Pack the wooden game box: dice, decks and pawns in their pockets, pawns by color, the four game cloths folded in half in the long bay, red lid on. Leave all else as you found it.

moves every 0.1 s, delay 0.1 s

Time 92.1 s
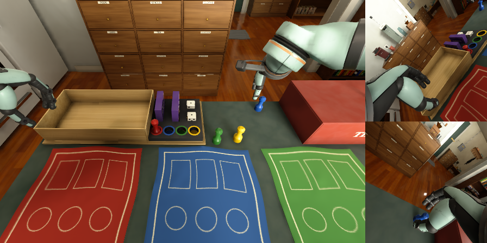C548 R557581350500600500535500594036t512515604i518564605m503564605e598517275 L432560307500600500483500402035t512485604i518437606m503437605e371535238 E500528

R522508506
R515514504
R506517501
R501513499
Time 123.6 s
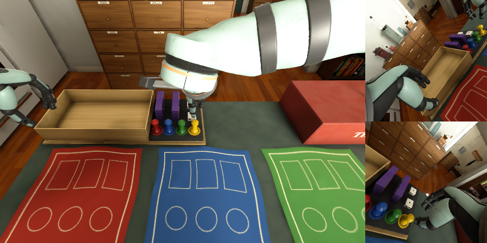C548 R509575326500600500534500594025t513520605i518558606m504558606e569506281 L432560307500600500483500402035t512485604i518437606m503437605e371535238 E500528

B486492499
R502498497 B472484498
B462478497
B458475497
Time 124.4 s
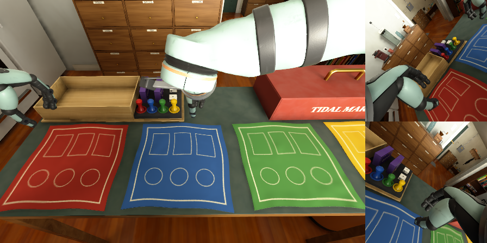C548 R509575327499600500534500594025t513520605i518558606m504558606e567507284 L431560308500600501483501402035t512485604i518437606m503437605e369536241 E500528

hold
hold
hold
hold
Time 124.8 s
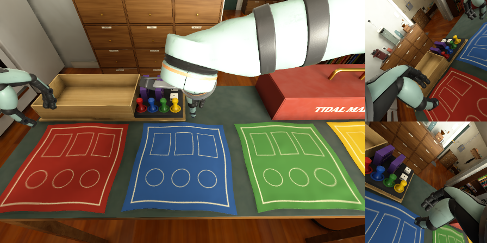C548 R509575326500600500534500594025t513520605i518558606m504558606e569506280 L432560307501600500483500402035t512485604i518437606m503437605e372535237 E500528

hold
hold
hold
hold
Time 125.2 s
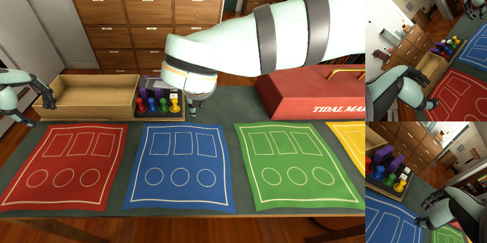C548 R509575326500600500534500594025t513520605i518558606m504558606e569506281 L432560307500600500483500402035t512485604i518437606m503437605e371535238 E500528

R503499496500499500500 L504499498t500501500i500498500m500498500
R504499494t500494500i500506500m500506500 L508502498t500507500i500493500m500492500
R507501492500497500500t500489500i500511500m500511500 L514505499500499500500t500508500i500492500
R509502489500495500500t500488500i500512500m500512500 L520508499500498500500m500494500
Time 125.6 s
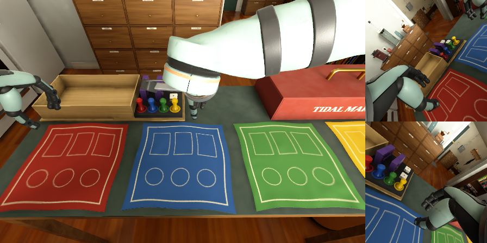C548 R510575325500600500532500595031t513518605i518561606m504561606e570506281 L434561307500600500483500401043t512488604i518433606m503433605e372536240 E500528

R511503486500494500500 L526510498500498500500
R512503484500494500500 L529512498500497500500
R513504482500494500500 L530512498
R513504482500494500500 L531512498500498500500
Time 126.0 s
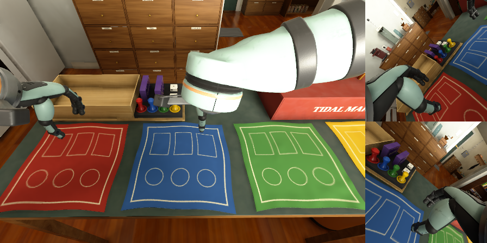C548 R515577318500600500524500597050t513508605i518571606m504571606e576506279 L445567306500600500487500401051t512493604i518429606m503429605e375541251 E500528

R512504483500493500500 L530512498500497500500
R512503483500493500500 L530512499
R513504483499493500500 L530513499500498500500
R512505484499493500500 L530513498500497500500
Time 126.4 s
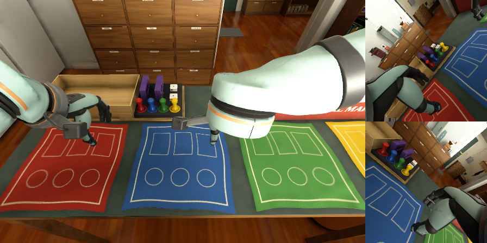C548 R520580311500600501513499599051t513508605i518571606m504571606e584506277 L458573306500600500490500401051t512493604i518429606m503429605e383545264 E500528

R511508485500494500500 L530512498501497500500e527510527
R510511486500494500500 L529513498500498500500e527511525
R507515490 L527516498500498500500e526511521
R505517493 L524519499500498500500e523513517
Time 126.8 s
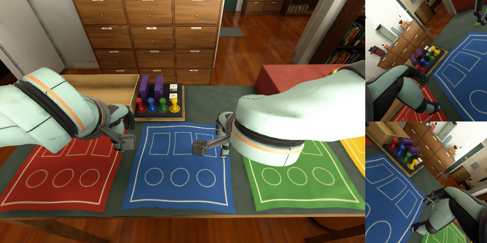C548 R524584305500600500504500600051t513508605i518571606m504571606e590507275 L470579306500600500494500400051t512493604i518429606m503429605e394548276 E500528

R502518496 L517523499e516519510
R500519498 L509527498e508525504
R499517499 L503526498e503525499
R500514499 L501523499
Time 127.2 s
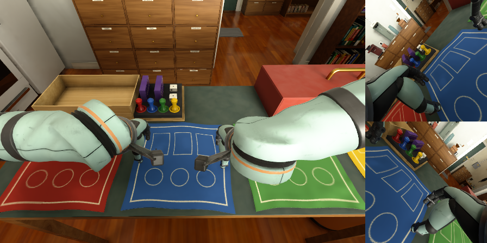C548 R525593304500600500504500600051t513508605i518571606m504571606e589512277 L477591306499600500496500400051t512493604i518429606m503429605e401555281 E500528

R500509499 L500516499
R500505499 L500509498
R500502499 L500503498
hold
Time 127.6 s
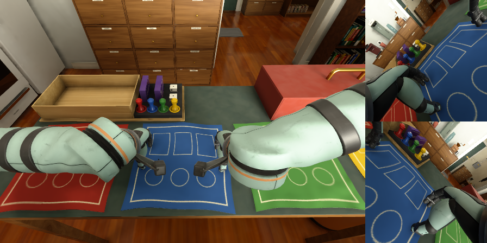C548 R525597304500600500504500600051t513508605i518571606m504571606e588515280 L477598306500600500495500400051t512493604i518429606m503429605e401562280 E500528

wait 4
L501498500
R499498499
hold
hold
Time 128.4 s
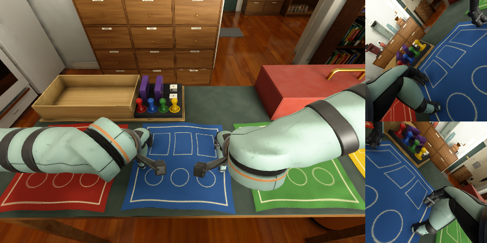C548 R525598304500600500504500600051t513508605i518571606m504571606e588515280 L477598306500600500495500400051t512493604i518429606m503429605e402562280 E500528

hold
R501500499501500500500 L501500498501499500500
R501502499502500500500 L500502498502499500500
R500502499 L500503499502500500500
R500500499501500500500 L500503499
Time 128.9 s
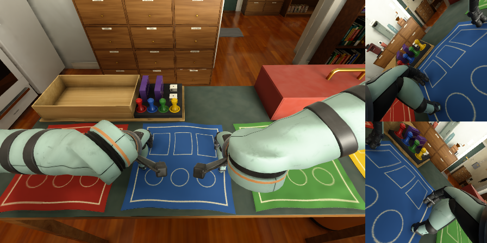C548 R525598304500600501504499600051t513508605i518571606m504571606e588515280 L477598306500600501496501400051t512493604i518429606m503429605e402563280 E500528

R500499499 L500502499
R500500499 L500501499
L500502499
R500500499 L500503499t501500500
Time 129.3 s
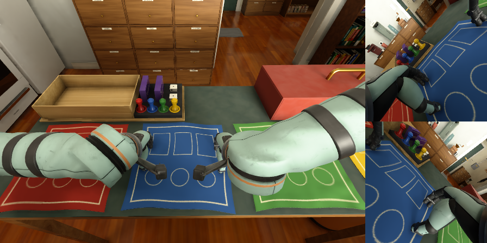C548 R525599304500600502504498600051t513508605i518571606m504571606e587516281 L477600306500600502496502400052t512493604i518429606m503429605e402564280 E500528

hold
L500502499
R500500500t500501500m500499500 Lt501497501
Rt500508499i500497499m500497499 Lt501489500i500505500m500503500
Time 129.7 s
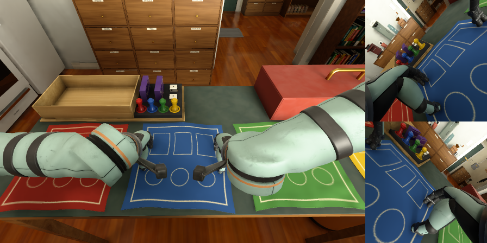C548 R525599304500600502504498600051t513508605i518571606m504571606e587516281 L477600306500600501496501400052t512493604i518429606m503429605e402564280 E500528

Rt500502500i500499500m500498500 Lt501481498i500511499m500506499
R500500500t500507500i500497500m500497500 Lt502473495i499515498m500508499
R500500500t500499500i500500501m499500500 L500501500t502476496m500507499
Ri500500499m500501500 L500501501t502484497i500505499m500505500
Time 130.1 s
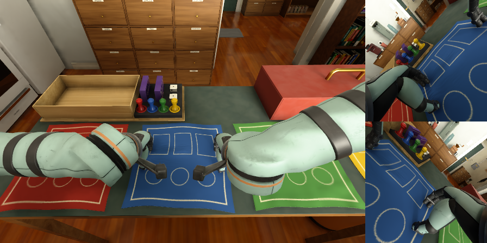C548 R525600305500600502504498600046t512510605i518569606m504569605e587517282 L477600306500600501496501400037t512486604i518438605m503434604e402564280 E500528

Rt501503500i500498500m500499500 Lt500497500i500501500
Rt501511499i500494499m500496499 Lt499508502i500495501m500499501
Rt501518498i500489499m500493499 Lt499516503i500491501m500496501
Rt502521496i500488498m500493498 Lt499516502i501490501m500495501
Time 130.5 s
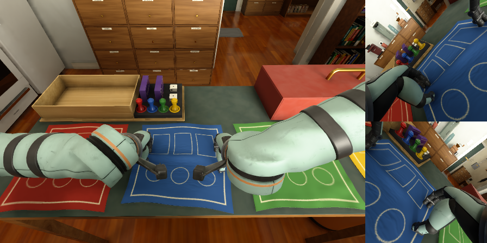C548 R525600304500600502504498600044t512510604i518566605m503567605e587516281 L477600306500600502496502400019t513472602i517443604m503438604e402564280 E500528

R500500500t500496500i500504500m500502500 Lt500516502i501491501
Rt500487501m500504501 Lt500516502m500496501
Rt499483502i500509501 L500499499t500516501
Rt499485502 L500499498t500516501i500499500m500497501
